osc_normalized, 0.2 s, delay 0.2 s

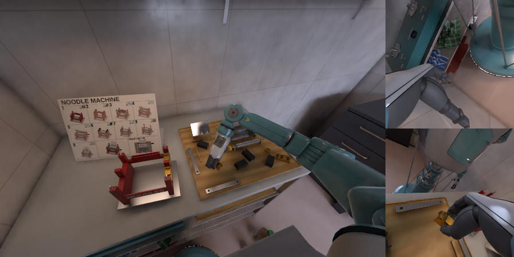R 404 -206 877, 1 0 -100, -54 84 0, 22, tips 15 30 124, 21 66 125, 5 67 125. L 25 336 610, -38 27 -89, -88 21 43, 96, tips 15 12 123, 21 -106 124, 4 -106 125. Base. Head -17 43. Camera 150 -25 1360, 69 -22 -69, -30 -95 0

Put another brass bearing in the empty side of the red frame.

[0.048, 0.243, 0.154, 0.016, -0.019, -0.121, 0.86, 0.000, 0.000, 0.000, 0.000, 0.000, 0.000, 0.000, 0.000, 0.000, 0.000, 0.000, 0.000, 0.000, 0.000, 0.000, -1.00, 0.000, 0.000, 0.000, 0.000, 0.000, 0.000, 0.000, 0.000, 0.000, 0.000, 0.000, 0.000, 0.000, 0.000]
